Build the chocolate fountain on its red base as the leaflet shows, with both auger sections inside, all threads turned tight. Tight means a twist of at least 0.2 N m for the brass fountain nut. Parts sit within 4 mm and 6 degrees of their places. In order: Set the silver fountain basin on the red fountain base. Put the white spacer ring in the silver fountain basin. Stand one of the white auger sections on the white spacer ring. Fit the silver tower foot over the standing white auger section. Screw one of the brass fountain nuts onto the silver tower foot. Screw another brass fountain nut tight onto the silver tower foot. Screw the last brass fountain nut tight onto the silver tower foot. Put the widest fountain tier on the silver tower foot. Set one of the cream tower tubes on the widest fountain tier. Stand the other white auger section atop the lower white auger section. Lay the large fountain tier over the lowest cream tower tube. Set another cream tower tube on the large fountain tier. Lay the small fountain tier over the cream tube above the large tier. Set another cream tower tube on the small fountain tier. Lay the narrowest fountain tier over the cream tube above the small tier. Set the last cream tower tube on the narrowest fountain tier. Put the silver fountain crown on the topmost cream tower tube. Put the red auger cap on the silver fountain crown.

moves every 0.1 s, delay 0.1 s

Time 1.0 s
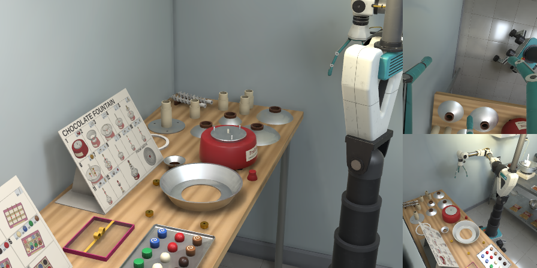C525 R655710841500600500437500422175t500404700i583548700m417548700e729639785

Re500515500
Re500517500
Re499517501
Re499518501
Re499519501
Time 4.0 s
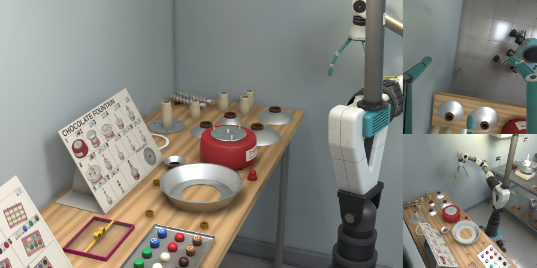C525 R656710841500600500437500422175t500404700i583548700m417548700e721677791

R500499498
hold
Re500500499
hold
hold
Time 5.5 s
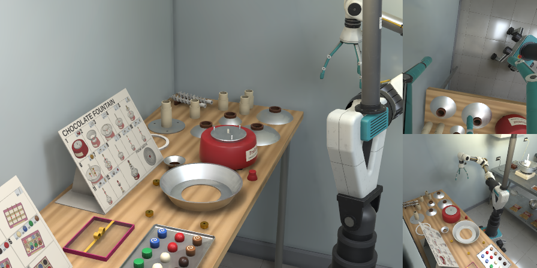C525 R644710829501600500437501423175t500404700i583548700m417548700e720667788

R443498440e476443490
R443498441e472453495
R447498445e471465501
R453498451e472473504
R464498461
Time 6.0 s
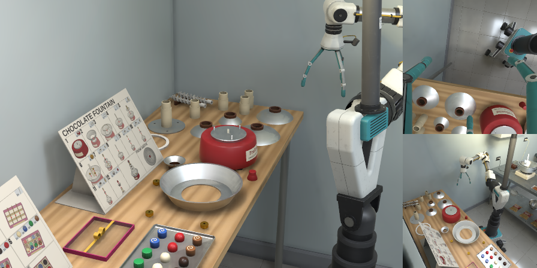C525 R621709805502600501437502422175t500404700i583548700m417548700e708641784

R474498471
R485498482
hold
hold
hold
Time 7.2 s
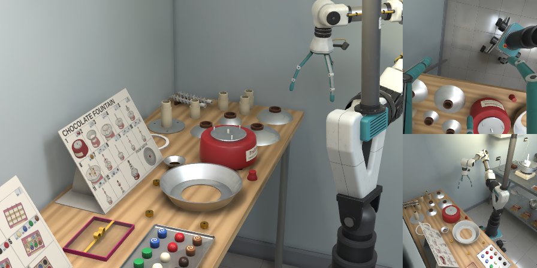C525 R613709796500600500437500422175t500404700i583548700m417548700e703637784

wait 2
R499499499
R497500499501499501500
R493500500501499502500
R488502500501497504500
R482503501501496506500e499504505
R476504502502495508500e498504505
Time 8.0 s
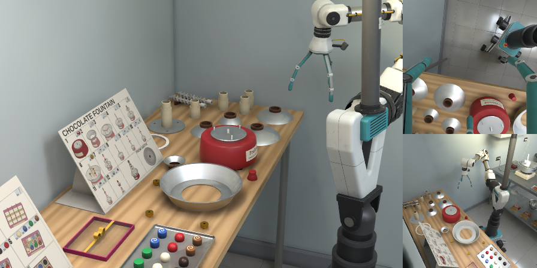C525 R611709796498600500438499422175t500404700i583548700m417548700e703637785

R470504503502493510500e497503506
R464504503503491512500e496504508
R458504504503490515500e495505509
R452503504504488517500e494506510
R447502502505487519500e493507511
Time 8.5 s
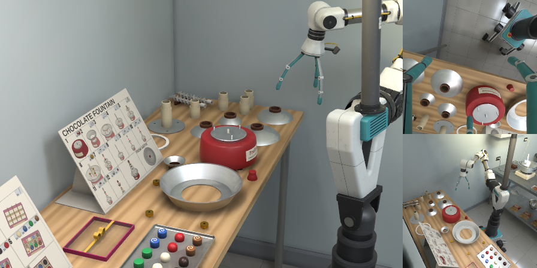C525 R599711798486599502446494416175t500404700i583548700m417548700e700636786

R442500500506484521500e492508512
R438498498506483523500e492509513
R435495494506481525500e491510514
R433492490507479527500e491511515
R432487485508477529500e490512516
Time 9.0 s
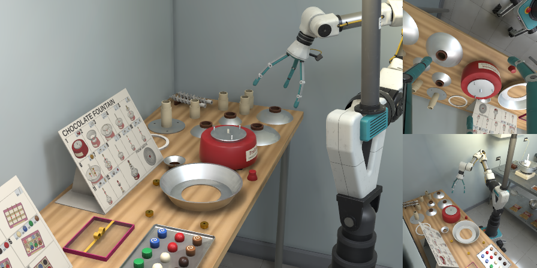C525 R575711799460591503467488406175t500404700i583548700m417548700e695637790

R432483480508476530500e489513517
R433478474509475532500e488514517
R435473469509474534500e487515518
R439468465510473536500e487517519
R445464464512472536500e485518520
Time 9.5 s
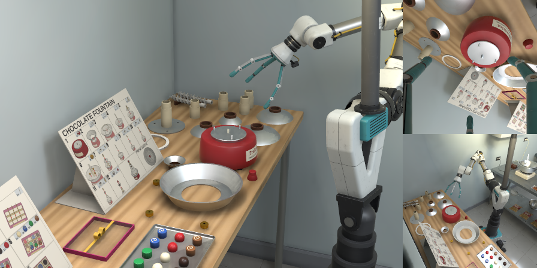C525 R546704791429570493502492400175t500404700i583548700m417548700e689639795

R454465464513473535500e485520521
R464469464513474532500e484521520
R474476460512475528500e485522519
R485484455512474525500e485521518
R494491448512472521500e484519517
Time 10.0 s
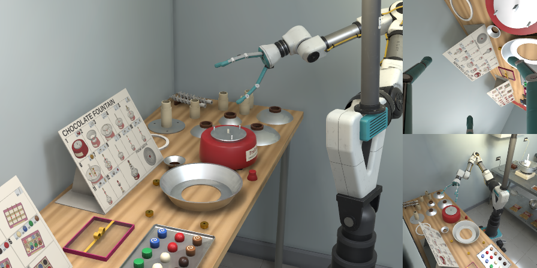C525 R528690777411537473535516408175t500404700i583548700m417548700e681644802

R502499441513470517500e483514514
R509504438515470514500e483510511
R512506439518471511500e481505508
R514506443521472510500e481501505
R515505447525472510500e480497503
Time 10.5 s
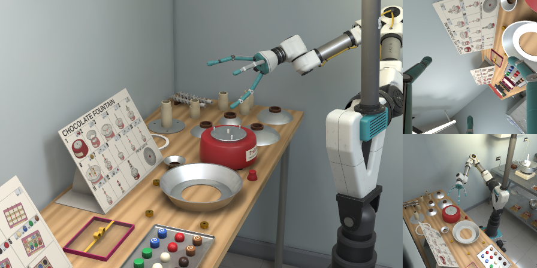C525 R529687752421525445560545434175t500404700i583548700m417548700e673649807

R517506452528471511500e481496502
R519507458531470513500e482496501
R523510462533468514500e483496501
R529512465535466514500e486495500
R536515470537463514500e488494499
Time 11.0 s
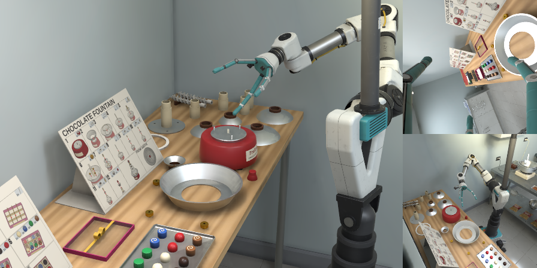C525 R536690736438537431568570476175t500404700i583548700m417548700e667647808

R542519477539461513500e490493497
R545523487540460511500e491492496
R544526499541461509500e492491496
R541527512541463507500e493492496
R536526523540466505500e493491495
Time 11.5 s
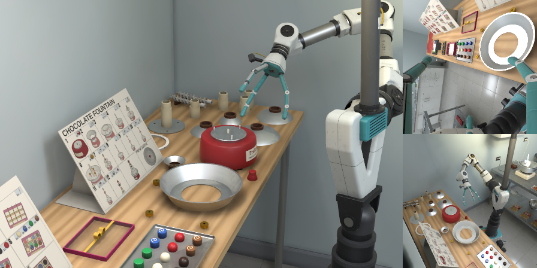C525 R553699728465564432548575545175t500404700i583548700m417548700e663644806

R530523533538470502500e494492496
R524518539536475501500e494492495
R519513542534479500500e495494496
R515508543532482499500e496493496
R511504542529485498500e496493496
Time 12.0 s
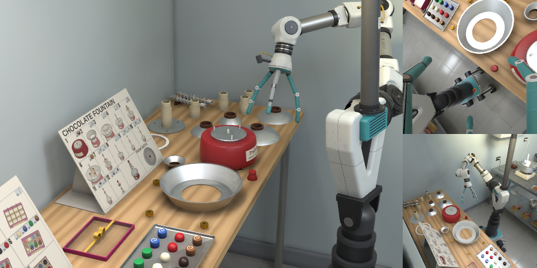C525 R566710742483590460518542589175t500404700i583548700m417548700e661640804

R508500539526488498500e496494496
R506497535522490498500e498495497
R504496530519493498500e499496498
R503495524515495499500e498498498
R502495518511496499500e500499499
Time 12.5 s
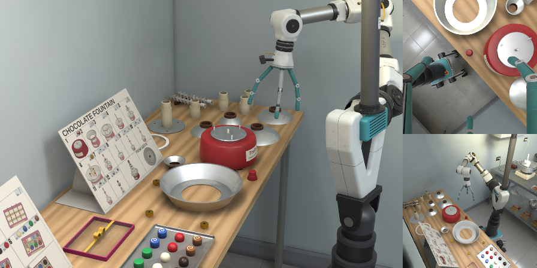C525 R570712759488599490502511599175t500404700i583548700m417548700e659638803

R501496511508498499500e501500500
hold
hold
hold
hold
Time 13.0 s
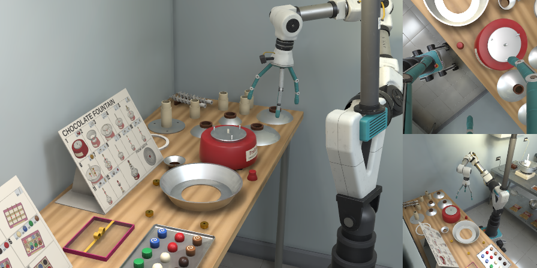C525 R570711765490599500499500600175t500404700i583548700m417548700e658637802

B498501501
B493505505
B485512511
B476519517
B468526523
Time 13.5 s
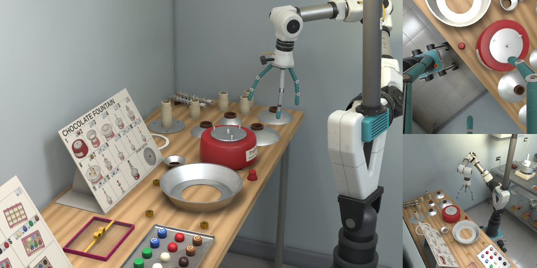C525 R570711760490599499497500600175t500404700i583548700m417548700e656636795

B461531528
B455534532
R500499498 B450537535
B446539538
B444540539
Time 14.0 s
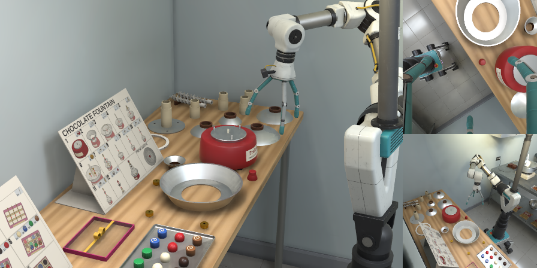C525 R568711728490599499487500599175t500404700i583548700m417548700e650636774

B444540539
B446540538
B449538537
R501499500 B453535534
B458531530
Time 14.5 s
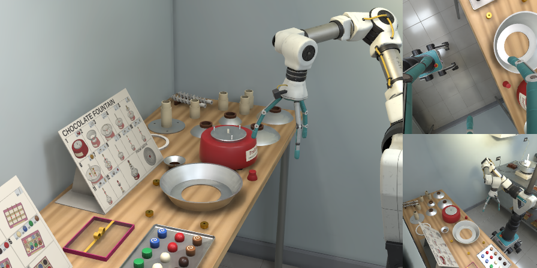C525 R572711684490599498473500596175t500404700i583548700m417548700e647637743

B465527525
B472521519
B481515513
B490508507
hold
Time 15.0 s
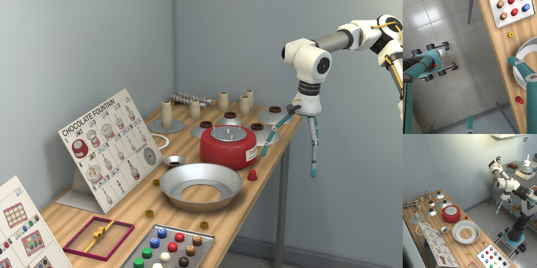C525 R577711658490599497465500594175t500404700i583548700m417548700e648637724

hold
hold
hold
hold
hold
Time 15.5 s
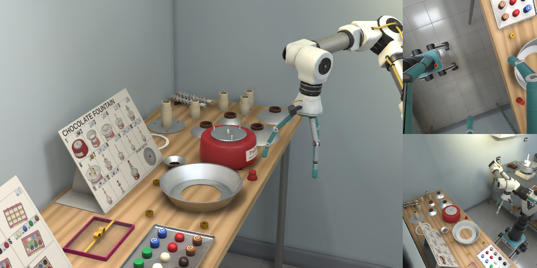C525 R577711659490599496465500594175t500404700i583548700m417548700e648637723

hold
hold
hold
hold
R498503502502498501500t500505500i495497500m505497500
R494508506504496503500t500511500i490495500m510495500
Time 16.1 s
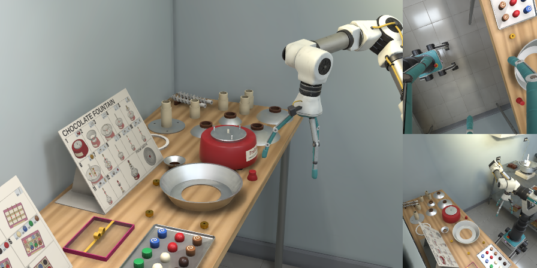C525 R577711658490599497465500594175t500404700i583548700m417548700e647637722

R488517513508493506500t500512500i490494500m510494500
R482525519512489508500t500511500i491495500m509495500
R476534527516486511500t500511500i491494500m509494500
R471540532519483513500t500511500i491494500m509494500
R469545536521481515500t500511500i491494500m510495500e493511506
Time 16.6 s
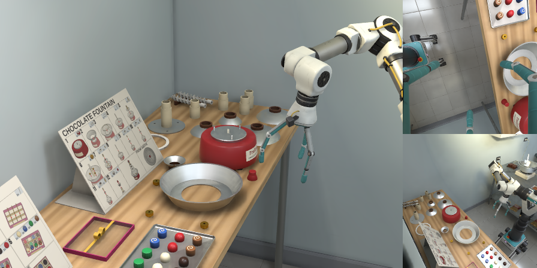C525 R570719665481598508455484588141t500423700i567538700m433538700e646637722

R468546538522480515500t500511500i490495500m510495500e492513507
R468547539522479516500t500511500i490495500m510495500e492515507
R467548539523479516500t500511500i490495500m510494500e490517508
R467548539523480516500t500511500i490494500m510494500e488518509
R468548539522480515500t500511500i490494500m510494500e486522509
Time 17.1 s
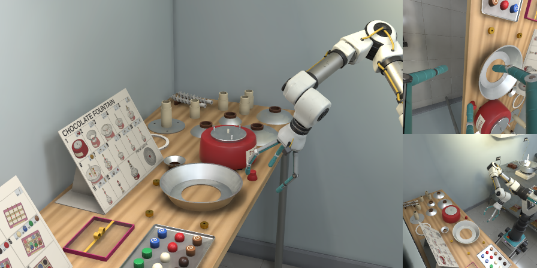C525 R556737682458587526441452564105t500442700i551530700m449530700e642641724

R470544536520481514500t500512500i490494500m510494500e486524509
R474540532518483513500t500512500i490494500m510494500e487525509
R480531525514487511500t500512500i490494500m510494500e491522509
R486522517511491508500t500512500i489494500m510494500e493519508
R492512510507494505500t500512500i489494500m511494500e497512505
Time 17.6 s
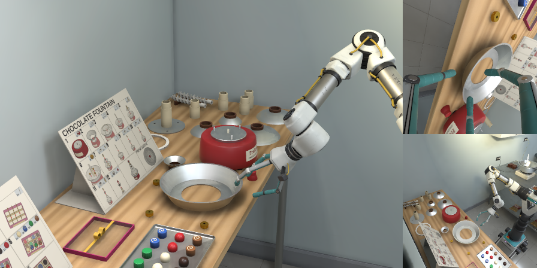C525 R544752696437570533439429536067t500461700i535520700m465520700e636649727

R496505504t500513500i489494500m511494500e499508504
Rt500512500i489494500m511494500e500505502
Rt500506500i495497500m505497500
Rt500504500i495497500m505497500
Rt500504499i496497499m504497499
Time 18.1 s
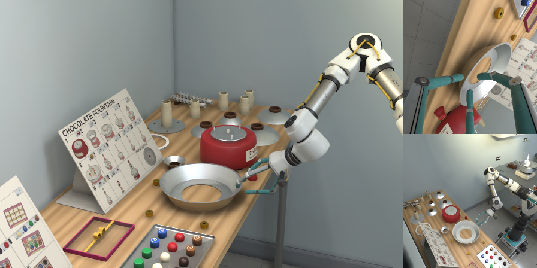C525 R542755698434567534440426530034t500478700i521512700m479512700e635652728

R500499499t500501500i498499500m502499500
R498502499i499499500m501499500
R496506500
R491512502
R486518504
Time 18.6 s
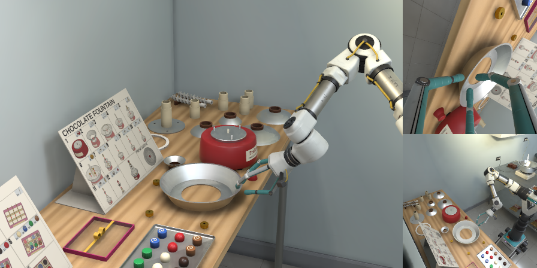C525 R541756698434567534440426530028t500480700i518510700m482510700e634652728

R484522506
R483523506
R485521506
R488517505
R492512503
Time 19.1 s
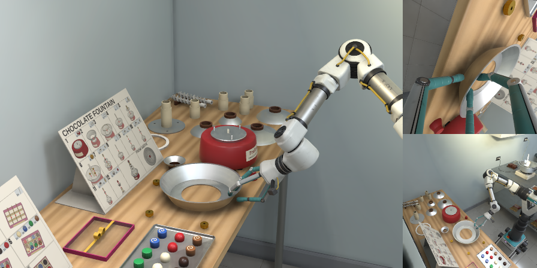C525 R535764701434567534440426530028t500479700i518510700m482510700e628657727

R495507502
hold
hold
R500500499
hold
hold
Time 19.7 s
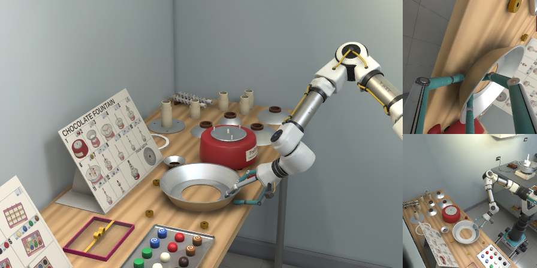C525 R533767702434567534440426530028t500480700i518510700m482510700e626659727

hold
R501500498500501500500t500506500i495498500m505498500
R502501498
Rt500506500i495497500m505497500
Rt500506500i496497500m504497500
Rt500506500i496497500m504496500
Rt500506500i495497500m505496500
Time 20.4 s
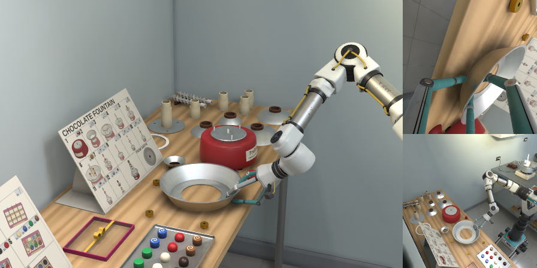C525 R533767701434567535441426531016t500487700i512508700m487508700e625659726

Rt500506500i495496500m505496500
Rt500502499i494496499m505496499
R501498498t500500499i494495499m506495499
R501495498i493495499m505494499
R501491498i495495499m505495499
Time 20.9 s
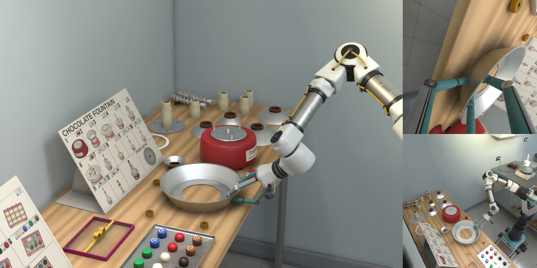C525 R533767701434567535440426531005t500491700i507506701m494506700e625659726

R501483498t500514495i485489492m514490493
R501474499t500528487i471482482m529483483
R501463501t500537481i458475471m541476472e522483503
R502454503500502501500t500535482m540476473e526480503
R502446508501504502500i460475472e529478502
